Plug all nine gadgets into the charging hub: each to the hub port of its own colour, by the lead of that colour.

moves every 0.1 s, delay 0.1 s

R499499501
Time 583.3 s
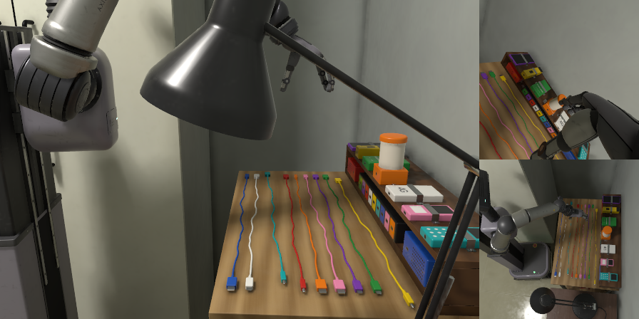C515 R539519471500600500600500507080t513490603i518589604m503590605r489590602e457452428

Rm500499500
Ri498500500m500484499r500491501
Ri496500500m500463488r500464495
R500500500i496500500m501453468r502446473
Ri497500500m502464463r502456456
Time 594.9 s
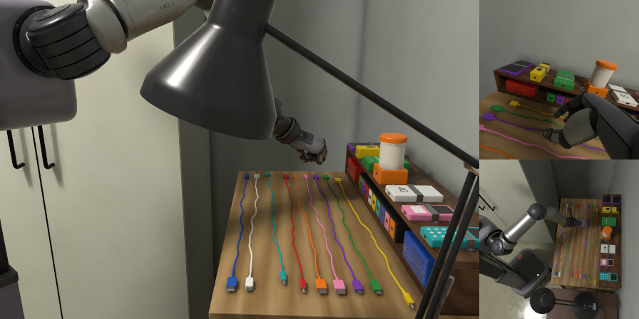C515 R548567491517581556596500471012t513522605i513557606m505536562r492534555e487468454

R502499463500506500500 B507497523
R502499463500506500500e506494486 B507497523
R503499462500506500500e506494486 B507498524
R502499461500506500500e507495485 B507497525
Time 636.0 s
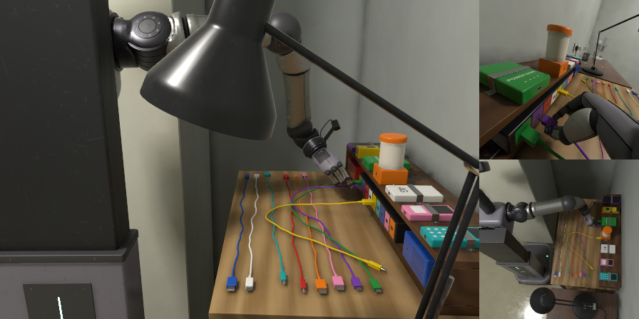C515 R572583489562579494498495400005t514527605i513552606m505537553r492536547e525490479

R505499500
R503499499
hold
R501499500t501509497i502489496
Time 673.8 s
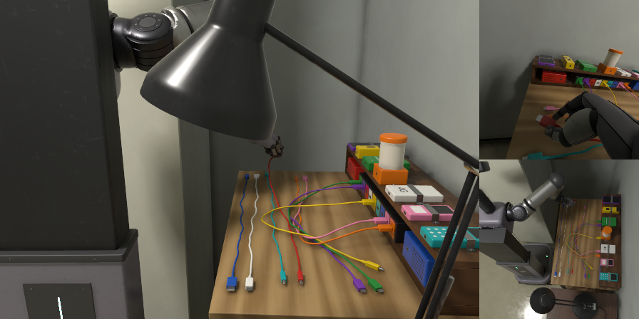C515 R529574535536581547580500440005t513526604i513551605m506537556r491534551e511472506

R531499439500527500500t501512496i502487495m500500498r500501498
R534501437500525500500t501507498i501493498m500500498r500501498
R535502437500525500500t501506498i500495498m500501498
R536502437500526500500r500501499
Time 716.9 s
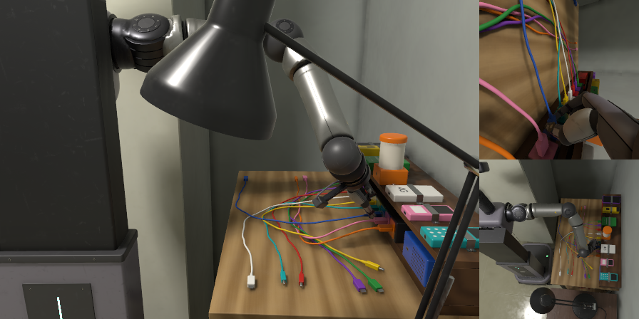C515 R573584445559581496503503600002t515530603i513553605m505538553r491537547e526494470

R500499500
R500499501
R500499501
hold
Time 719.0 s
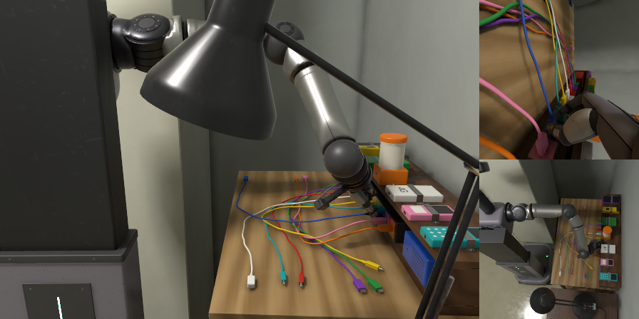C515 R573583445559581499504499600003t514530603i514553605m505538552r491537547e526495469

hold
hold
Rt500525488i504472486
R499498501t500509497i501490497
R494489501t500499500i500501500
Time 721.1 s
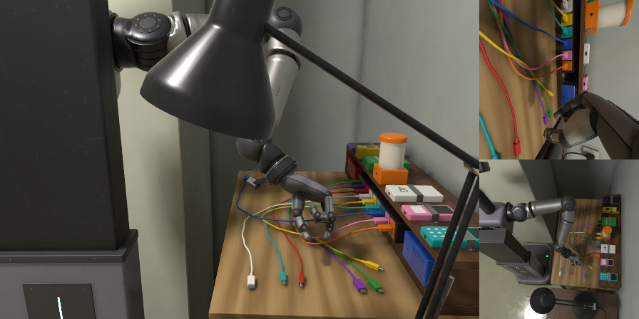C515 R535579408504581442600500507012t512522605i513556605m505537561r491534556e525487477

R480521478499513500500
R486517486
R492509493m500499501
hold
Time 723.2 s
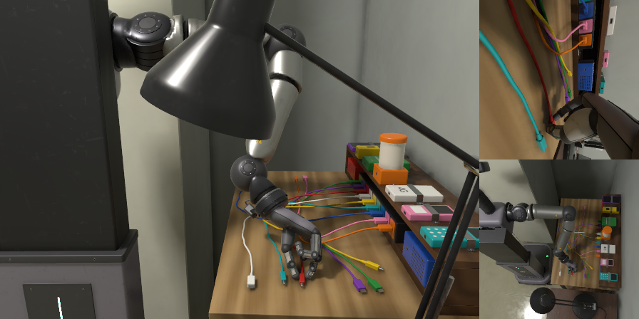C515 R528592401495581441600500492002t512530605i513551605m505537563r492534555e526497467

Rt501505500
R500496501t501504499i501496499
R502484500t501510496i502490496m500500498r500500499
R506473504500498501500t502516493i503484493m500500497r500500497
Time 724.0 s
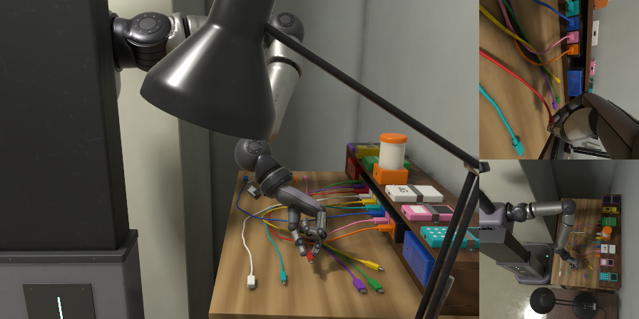C515 R532582406499581441600500499000t512532605i514549605m505537559r492534552e526490473

R521489570500472500500t502508497m500500497r500500498
R522491573500470500500
R522491574500470500500m500500497r500501498
R522491574500470499500t502509497i501491497e488477523
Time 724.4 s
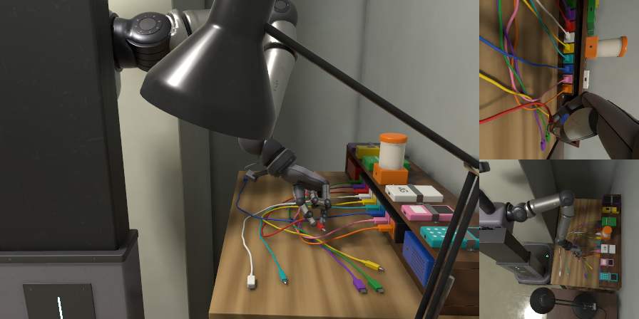C515 R540578427516581443596501528000t512532604i514549606m505537556r492534550e523482483

R521492574501470500500t502508498i501493498r500501498e488477519
R521494574501469500500m500501499
R520496573501470500500r500501499
R519498574500470499500t501507497
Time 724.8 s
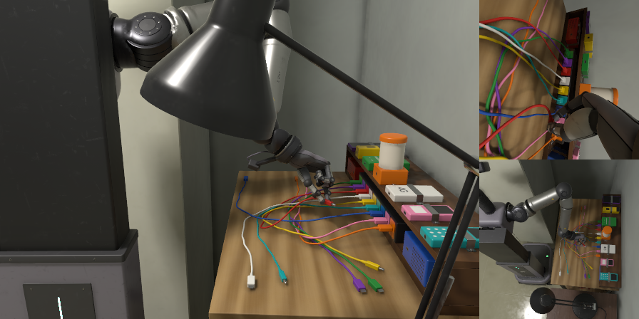C515 R548576451534581452581501558000t513532605i514549606m505537554r492535548e520474490

R518500574500471499500
R517502575500471500500
R517504574501471500500e494495509
R517505574501471500500e496498506
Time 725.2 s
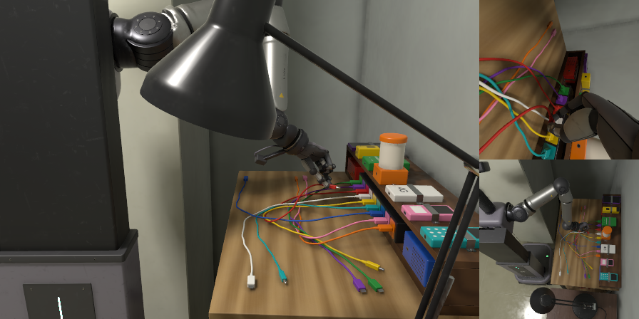C515 R555576475548581465559500581000t512532604i514549606m505538554r492536548e516471496

R516506574501471500500t502508498i501492497e498501504
R516506574500471500500e499503504
R516506574500471500500
R517506569500473500500t502511497i501491497m500500499
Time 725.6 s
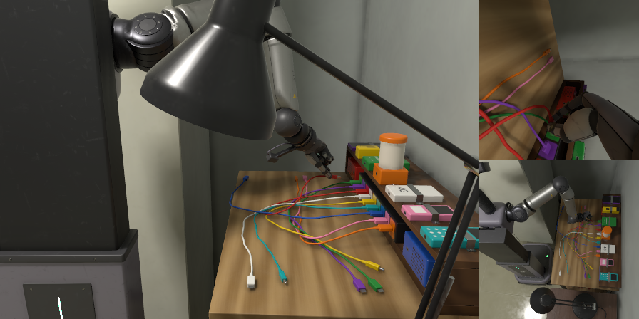C515 R561579499556581482530500595000t512532604i514549605m505538554r492536548e515471498

R520507560501477500500t502512496i501489496
R523508544501483500500t502514495i501488495r500501499
R527509525t502515494i502486494
R524507511500495500500t503517493i503484493
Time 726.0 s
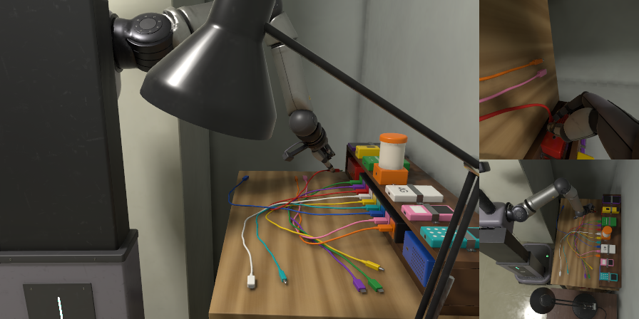C515 R568581518558581497506500600000t512532604i513548605m505538553r492536547e516474498

R516504502t503514495i502487495
R507501500t502509497i501492497
Rt502507498i501494498
hold
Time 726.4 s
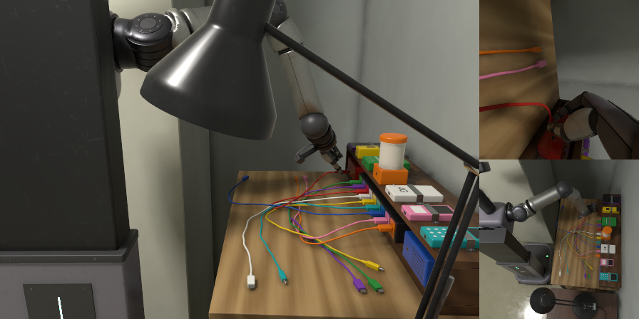C515 R573583519558581498503500600000t513532604i513549605m505538553r492537547e519478495

Ri501493498r500499501
Rm500500501
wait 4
R500499498500501500500
R500499498500502499500
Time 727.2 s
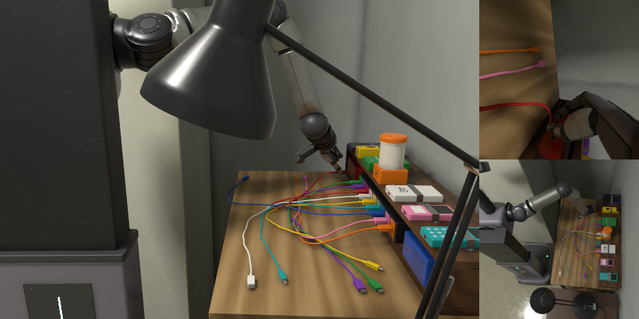C515 R573583519558581498503500600000t513532605i513549605m505538554r492536548e519478495

R501499498
R501499499500502500500
R503499499500501500500
R504500499
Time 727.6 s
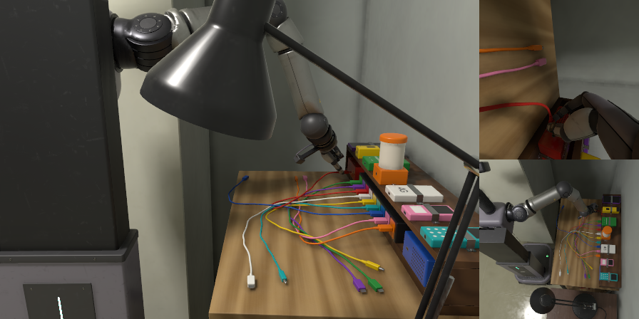C515 R574583519559581497505500600000t513532605i513549605m505538554r492536548e519478495

R505500499
R505499499
R504499500
hold
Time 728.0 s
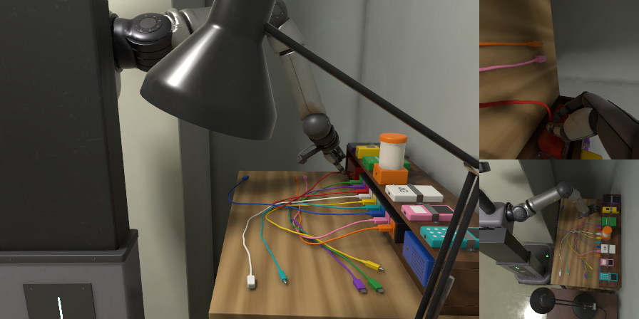C515 R575583519559581497505500600000t513532605i513549605m505538554r492536548e519479494

Rt500509497i501491497
Rt500511496i502489496m500500499
Rt500513495i502488495r500501499
Rt500514495i503486495
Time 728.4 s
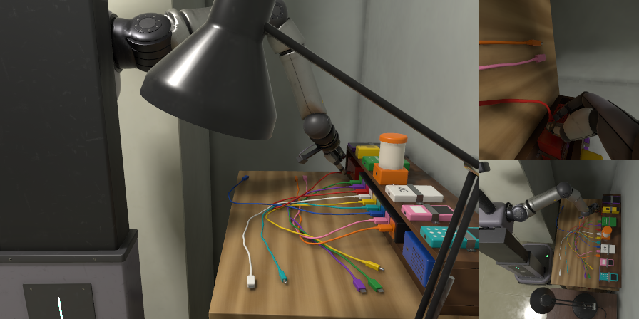C515 R576583519558581497505500600000t514532604i513549605m505538553r492536548e519479494

R501500498507500499500t501524489i504477489m500500501r499500500
R503501496520500498500t504534479i507468479r500499501
R504501495518500499500t504535478i506467478
R506500498500500500500m500500499e503503494
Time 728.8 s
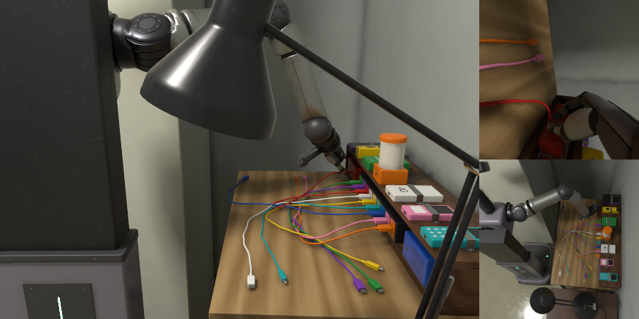C515 R576583518559580505505490599000t514533604i514548605m505538554r491536548e520481492

R506499502479500501500t504534479i507466478r500501499e492489516
R506500505464500501500
R506500504472500501500
R506500500496500500500
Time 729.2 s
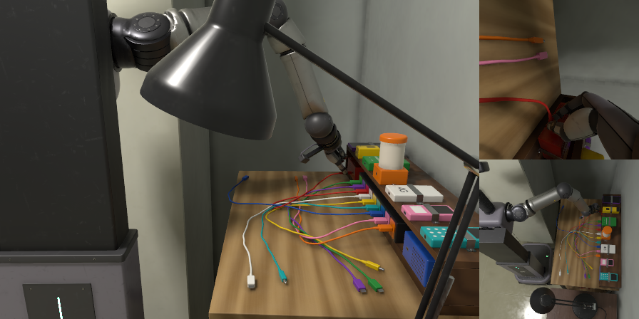C515 R577583518558581490505509600000t514534604i514548605m506538553r491536547e520480494

R505500495520500499500
R505501492536500498500
R505501493528501498500
R506500498504501499500
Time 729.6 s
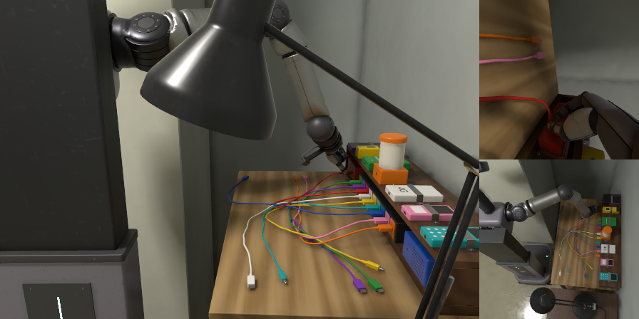C515 R577583518558581504505491599000t514534604i514548605m506538553r491537547e521481491

R506500502479500500500
R505500505464500501500
R504500503
R504500499496501500500
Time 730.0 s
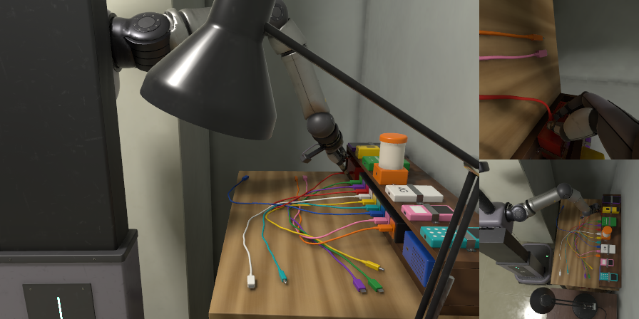C515 R578583518558581490505509600000t514534604i514548605m506538553r491537547e520480493

R502500496513501499500
R500499496516501499500
R499499498
hold
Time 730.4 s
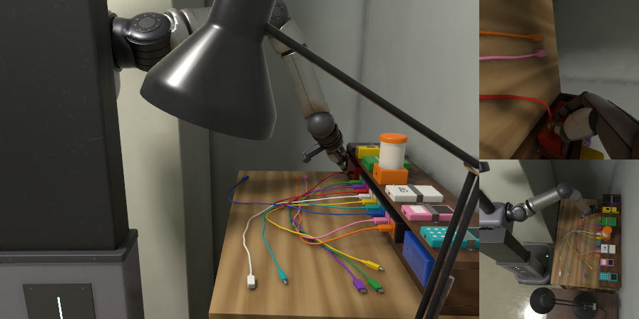C515 R578583518558581496505502600000t513534604i514548605m506538553r491537547e520480493

hold
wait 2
Rt501518492i503480491
R499499499t500499500i500499500
Rt500498500i500501500
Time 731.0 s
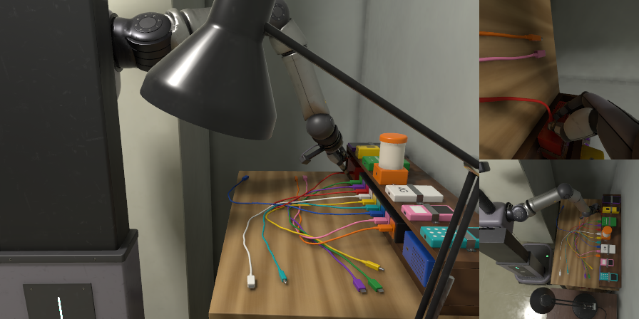C515 R578583518558581497506500600000t513533604i514549605m506538553r491537547e520480493

R498498500t500498500i499503500
R493489500t500497500i499503500
R487479498t500492500i499506499m500500502r500499502
R481474486500502498500m500497504r500499504
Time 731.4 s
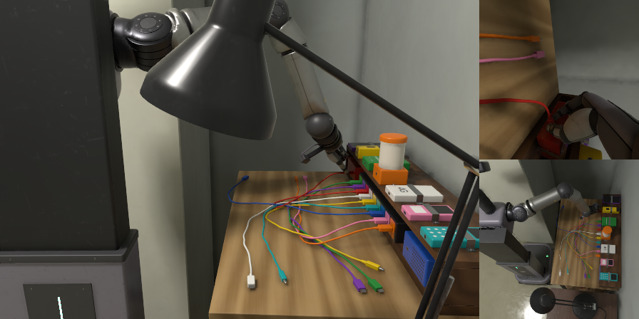C515 R577582518558581497506500600002t513530604i513553606m506538553r491537547e520479493

R477476469500506496500i500502500m500500505r500499504e488474507
R477484447500510494500m500500505r500499505
R477491430501514493500i500499500m500500505r500499504
R478497418501516492500m500500505r500499504
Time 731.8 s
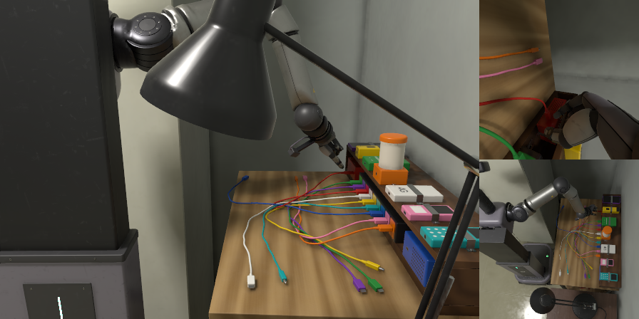C515 R570575508561579493512499599010t513524604i513556605m506537558r492535552e516471496

R478499414501517491500m500500503
R481500412500518493500
R483501412500518495500e515519476
R487503411500519498500
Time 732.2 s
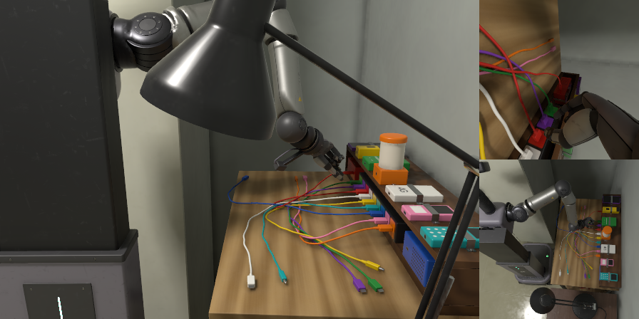C515 R564575480565574482530496595010t513523604i513555605m506536562r492534555e518473493

R491504411501519501500
R495505411501519503500
R499505411501519506500
R500505411502519507500
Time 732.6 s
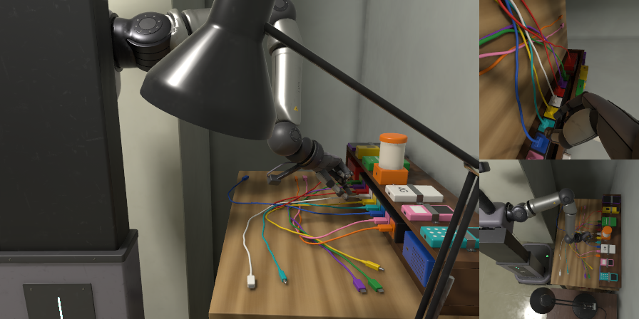C515 R561576451560575470549496587010t513523604i513555605m506536562r492534555e523480485

R501506412502519508500
R500508419502517507500
R500511430501514505500
R498516445500509503500
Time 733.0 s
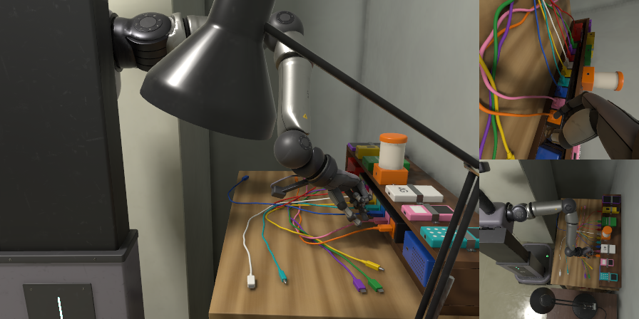C515 R561579423546580461566498575010t513523604i513555605m506536562r492534555e526490475

R497520461
R497516477
hold
R499503497
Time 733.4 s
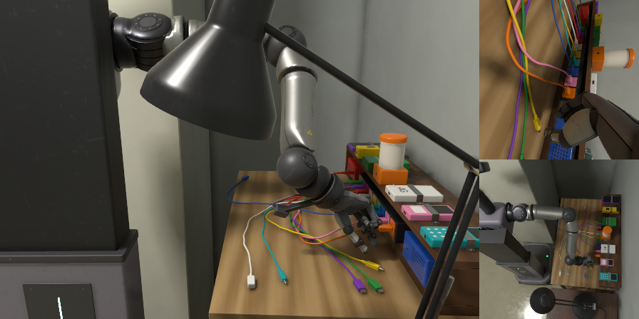C515 R560585411542581459570500571010t513523604i513555605m506536562r492534555e526497465

hold
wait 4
R499499502
hold
hold
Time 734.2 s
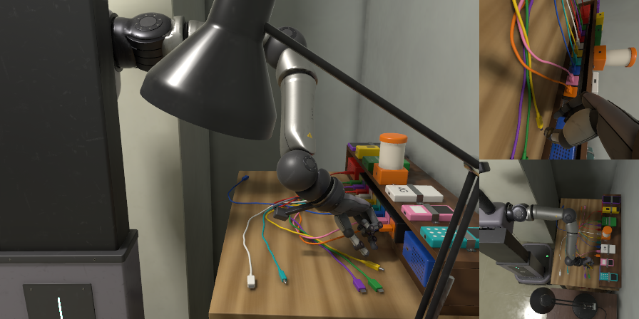C515 R560585410542581459570500571010t513523604i513555605m506536562r492534555e526498464

hold
R501506500500499501500t500501500i500499500
R502513500500497501500t501511497i501490497r500500499
R501517500t500501500i500499500r500499500
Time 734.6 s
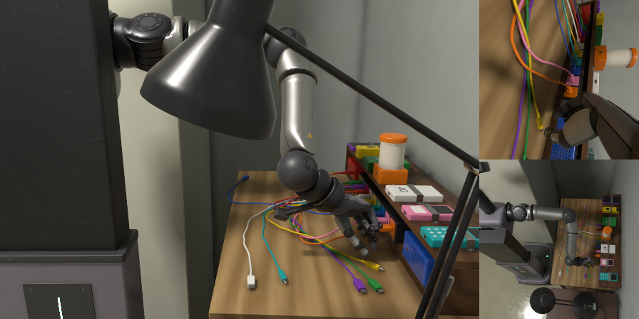C515 R560586410542581459570500572009t513524604i513555605m506536562r492534555e526498464

R499517502t501514496i502487496m500500499r500500499
R497511502t499496501i499504501m500500501r500500501
Rt501511496i502489496m500500499r500500499
R498502502t500491503i498508503m500500501r500500501
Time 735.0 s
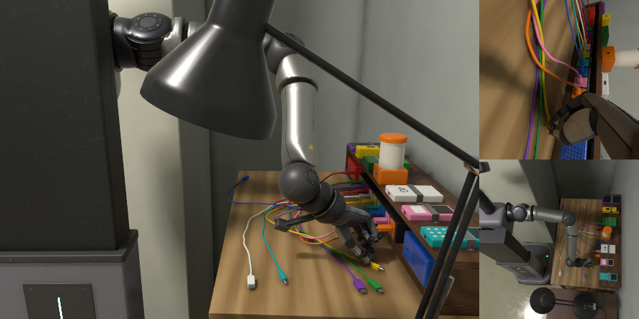C515 R560591411543581460568500573000t512531602i514548603m506536562r492534555e525501461

Rt501491503
Rt501489503i498509502
Rt500496501i499503500
R498500500500501500500t500508500i501494500
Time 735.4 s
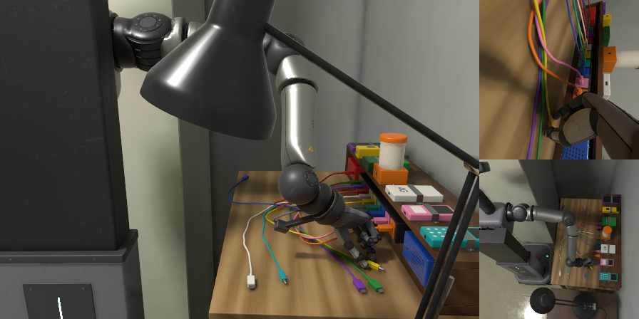C515 R560592411543581460568500573010t513523605i512555606m506537563r492534555e525501460

R497501500500503499500i501494500
R497502500500504499500t500509499i501494500
Rt500508499i501493499
Rt500506499i501492499
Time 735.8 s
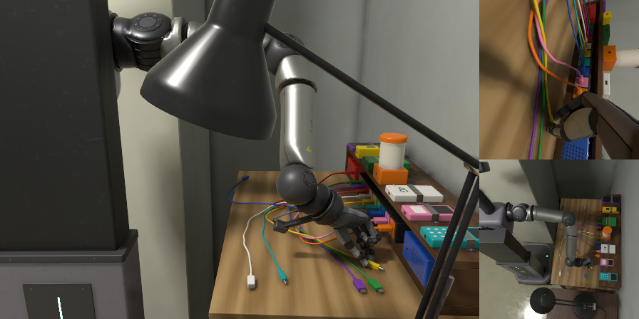C515 R560592411542581459570500571000t512531605i513551606m506537563r492534556e525501461

Rt501503499i501494498
R500496500t501508497i502488496m500500498r500500499
R502485500t502515494i503482493m500500497r500500497
R504473503t502517493i503481492
